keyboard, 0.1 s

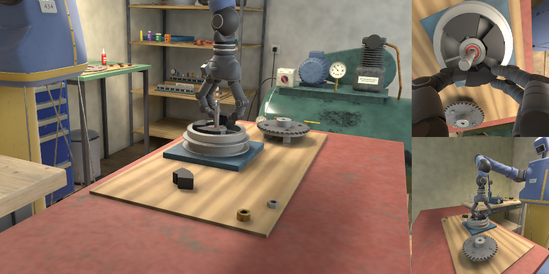R 53 274 1097, 0 100 0, -69 0 72, 44, tips 0 -36 160, 15 29 159, -15 32 159. Camera 374, 1 29 96, 100 -3 0

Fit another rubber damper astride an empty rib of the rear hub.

> f3 x15
